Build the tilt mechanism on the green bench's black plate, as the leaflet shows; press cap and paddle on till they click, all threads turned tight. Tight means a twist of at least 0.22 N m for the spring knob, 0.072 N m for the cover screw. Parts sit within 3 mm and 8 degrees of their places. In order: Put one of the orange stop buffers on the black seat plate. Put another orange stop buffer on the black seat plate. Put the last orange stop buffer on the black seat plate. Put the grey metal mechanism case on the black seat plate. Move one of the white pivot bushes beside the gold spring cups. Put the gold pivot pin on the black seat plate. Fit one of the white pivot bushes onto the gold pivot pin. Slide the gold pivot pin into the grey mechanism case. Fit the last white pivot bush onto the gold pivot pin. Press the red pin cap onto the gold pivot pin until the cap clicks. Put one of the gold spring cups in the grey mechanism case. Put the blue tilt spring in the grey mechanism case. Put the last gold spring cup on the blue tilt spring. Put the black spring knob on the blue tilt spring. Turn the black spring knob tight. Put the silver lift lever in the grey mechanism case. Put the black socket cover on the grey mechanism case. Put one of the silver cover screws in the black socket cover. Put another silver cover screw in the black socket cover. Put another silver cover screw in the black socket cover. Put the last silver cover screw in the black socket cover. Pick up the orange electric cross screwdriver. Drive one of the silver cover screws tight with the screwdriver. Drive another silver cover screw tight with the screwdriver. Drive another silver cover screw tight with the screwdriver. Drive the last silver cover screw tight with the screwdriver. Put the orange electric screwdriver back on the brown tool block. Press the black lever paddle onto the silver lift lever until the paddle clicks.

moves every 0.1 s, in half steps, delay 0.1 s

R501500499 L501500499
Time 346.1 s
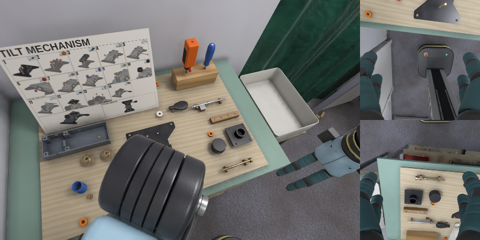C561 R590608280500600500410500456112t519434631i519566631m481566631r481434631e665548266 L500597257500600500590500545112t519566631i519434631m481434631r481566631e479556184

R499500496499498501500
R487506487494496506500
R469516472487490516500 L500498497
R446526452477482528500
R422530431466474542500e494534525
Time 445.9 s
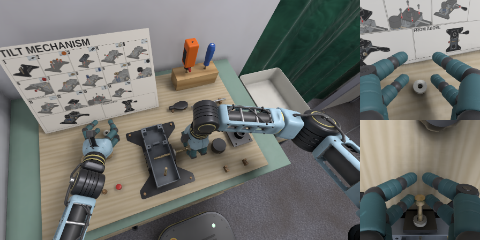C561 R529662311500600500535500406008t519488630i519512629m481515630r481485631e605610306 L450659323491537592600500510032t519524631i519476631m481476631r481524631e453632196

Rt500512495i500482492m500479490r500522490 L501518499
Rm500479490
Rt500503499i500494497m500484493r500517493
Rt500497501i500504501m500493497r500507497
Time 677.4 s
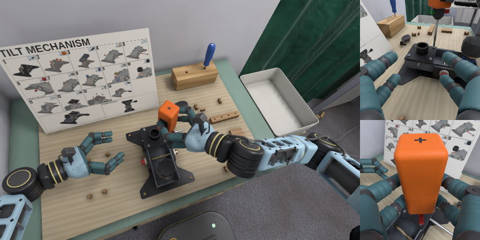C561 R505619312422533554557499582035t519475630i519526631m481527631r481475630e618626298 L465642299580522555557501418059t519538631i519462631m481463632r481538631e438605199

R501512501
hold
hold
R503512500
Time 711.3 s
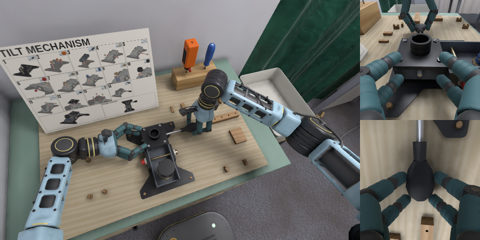C561 R533662332493599487464509593033t519476632i519526632m481518631r481481631e605615304 L482657313590528533534500406050t519533631i519467631m481467631r481533631e448620223

Rt500513495i500477491m500485493r500515494
Rt500515495i500476491m500483493r500517493
Rt499513496i500480493m500490496r500509496
Rt499510497i500483494m500495498r500504498
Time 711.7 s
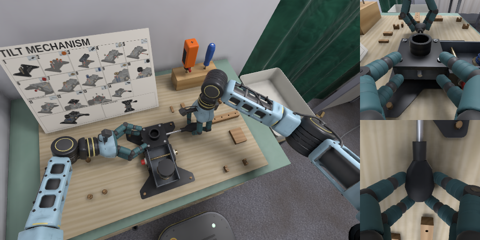C561 R533662332493599488464509593031t519477630i519524631m481513628r481486628e605615304 L482657313590528533534500406050t519533631i519467631m481467631r481533631e448620223

hold
hold
R499494496518502496500t500516495i500476491m500487495r500512495e504492504
R496490493533502493500t500518494i500472489m500484493r500516493
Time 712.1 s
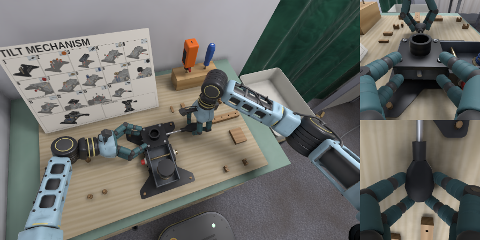C561 R533662332494599490464507593031t519476630i519524631m481514629r481485628e605615304 L482657313590528533534500406050t519533631i519467631m481467631r481533631e448620223

R494490492530502493500t500519494i500471488m500483493r500516493 L504498499
R493494493m500484493 L508498500
R493498496 L510498501
R493500496 L511500503
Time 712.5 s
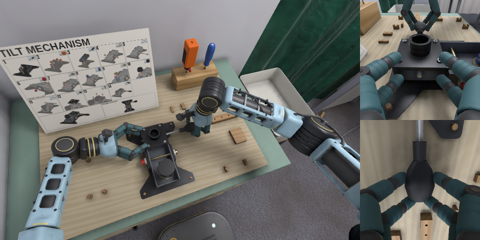C561 R532661332497600503465496594030t519477630i519523631m481513628r481486628e606614305 L483657313590528533534500406050t519533631i519467631m481467631r481533631e449620223

R489500494t500521492i500467485m500481491r500519491 L511500503
R486498491t500523491i500464482m500478488r500522489 L514500503
R484498490t499525489i500461479m500474485r500525486 L518500504
R482498490i500462480m500473484r500526485 L521500504m500499501r500499501
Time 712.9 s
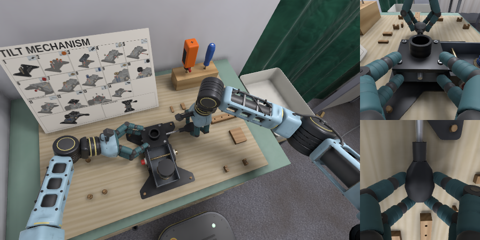C561 R531661331498600503465496594030t519477630i519523631m481513628r481487628e605614305 L483657314590529533534500406050t519533631i519467631m481468630r481534630e449620223

R479498490 L524500504
R477498489500498503500t500524490 L525500506r500499502
L527500507
L527500507501500496500m500498502
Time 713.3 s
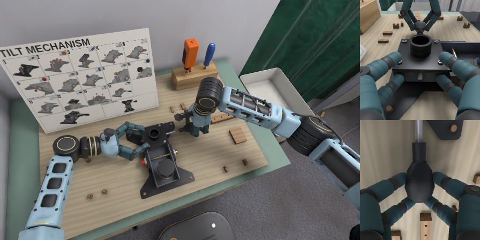C561 R531661332498600504465496594029t519477630i519523631m481513628r481487628e604613305 L483657314590530533535500406050t519533631i519467631m481468630r481534630e448620223

Lr500499503
Lr500498503
hold
hold
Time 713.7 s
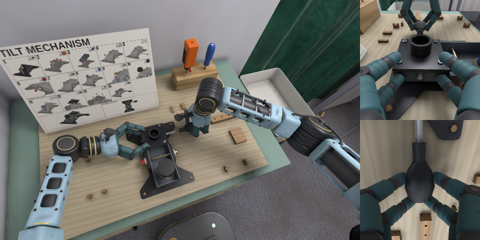C561 R531661332498600504465496594029t519477630i519523631m481513628r481487628e604614305 L483657314590530533534500406050t519533631i519467631m481468631r481533631e448620223

R483498489 L523500506m500497501
R487498490 L518500504
R493498493 L513500501
R497498494 L508500500
R499498496 L506500500
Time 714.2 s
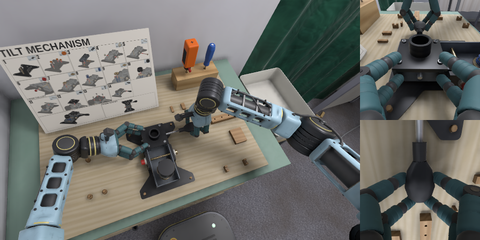C561 R531661332497600504465496594029t519477630i519523631m481513628r481487628e605614305 L483657313590529532534500406050t519533631i519467631m481467631r481533632e449620223

R500498497 L504500499
R503498497 L501500499
R506498500 L500500497m500501499r500499500
R508498500
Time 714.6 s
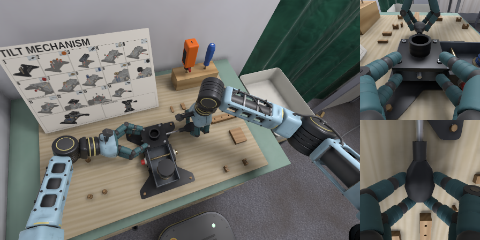C561 R532661332497600504465495593030t519477630i519523631m481512628r481487628e606614305 L482657313590528533534500406050t519533631i519467631m481465632r481532633e449621223

R508498500t499522491i500465482m500477487r500522488 L500498497r500500499
Rt499517494i500472488m500484492r500515493 Lm500501500r500501499
R506498500 L501498499r500501499
Rt500520493i500468486m500480490r500519491
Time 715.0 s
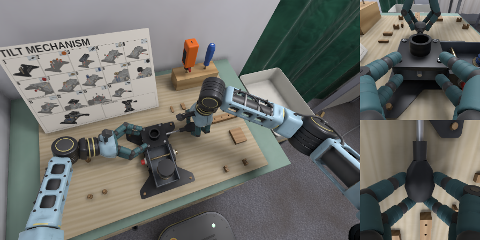C561 R532661332497600503465496593030t519477630i519523631m481512628r481487628e606614305 L482657313590528533535500406050t519533631i519467631m481467631r481532632e449621223

Rt500522491i500465482m500477487r500523488
Rt500525489i500461479m500474484r500526485
hold
Rt499524490
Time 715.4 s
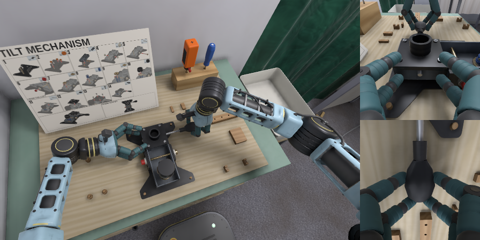C561 R532661332497600503465496593030t520477630i519523631m481512628r481488628e606614305 L482657313590528533535500406050t519533631i519467631m481467631r481533631e449621223

Rm500475485r500525486
hold
R503500500 L501498499
R500500497 L500498497
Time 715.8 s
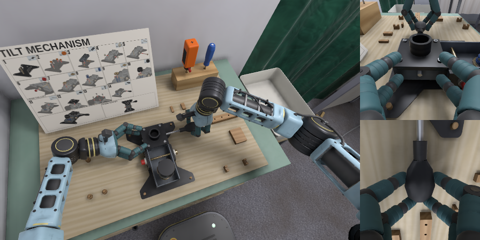C561 R532661332497600503464496593030t519478630i519523631m481512628r481488628e606614305 L482657313590528533535500406050t519533631i519467631m481467631r481533631e449621223

hold
R500498497t499521492i500465483m500478489r500521489 L500498497
Rt499517495i500471488m500485493r500515493
hold
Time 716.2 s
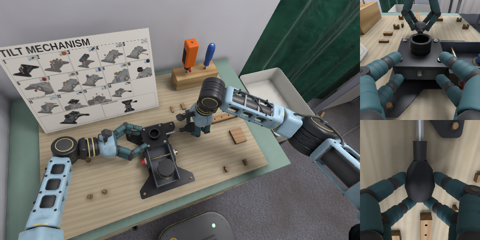C561 R532661332497600503465496593030t519477630i519523631m481512628r481488628e606614305 L482657313590528533535500406050t519533631i519467631m481467631r481533631e449621223

Rm500484492
R501498499
hold
L500498497
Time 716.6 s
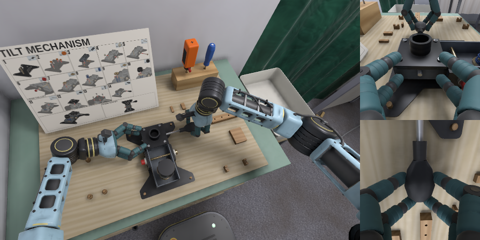C561 R532661332497600503465496593030t519477630i519523631m481512628r481487628e606614305 L482657313590528533535500406050t519533631i519467631m481467631r481533631e449621223

L483494491
L465486484t500504500i500495501m500495500r500505500
L453470476t500510500i500490501m500490500r500510500
L452454469i500490500e477472477
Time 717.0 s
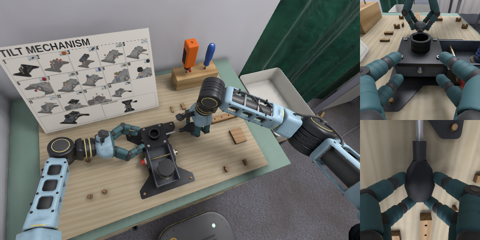C561 R532661332497600503465496593030t519477630i519523631m481512628r481487628e606614305 L478656312590528533535500406054t519535631i519465631m481465631r481535631e447619221

L456436462e470464467
L462422459
L469424463i500499500
L477438469
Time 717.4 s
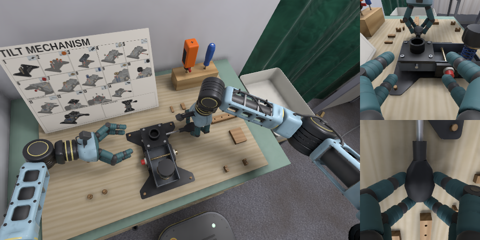C561 R532661332497600503465496593030t519477630i519523631m481512628r481487628e606614305 L470645305590528534535500406070t519543631i519457631m481458631r481542631e442613214

L486460480
hold
hold
hold
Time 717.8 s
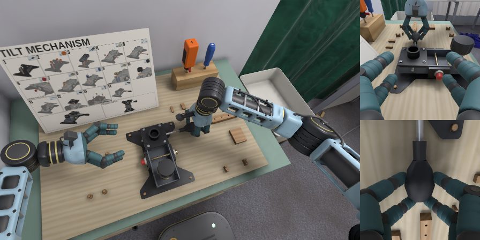C561 R532661332497600503465496593030t519477630i519523631m481512628r481487628e606614305 L467638302590528533535500406070t519543631i519457631m481457631r481542631e441610212

hold
hold
Rt500510497i500483494m500491496r500509496
Rt500501500i500498500m500499500r500501500
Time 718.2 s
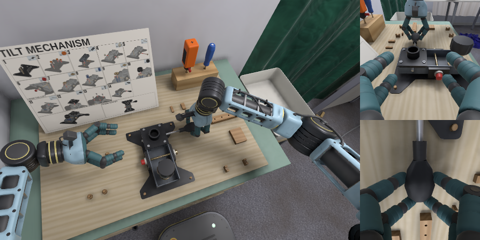C561 R532661332497600503465496593031t519477630i519524631m481513628r481487628e606614305 L467638302590528533535500406070t519543631i519457631m481457631r481542631e441611212

Rt500498500i500502500m500502500r500498500
Rt500496500i500504500m500503500r500496500
Rt500493500i500507500m500512501r500488501
Rt499492501i500507500m500517502r500484502
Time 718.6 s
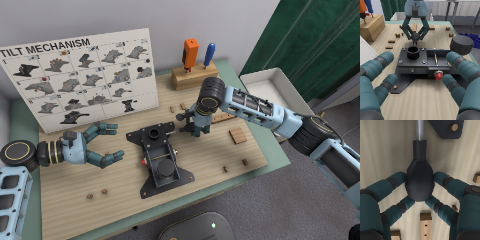C561 R532661332497600503465496593038t519473630i519527631m481515628r481484628e606614305 L467639302590528533535500406070t519543631i519457631m481457631r481542631e441611212

Rt499497501i500503500m500514502r500488502
Rm500508501
Rm500503501r500497501
hold
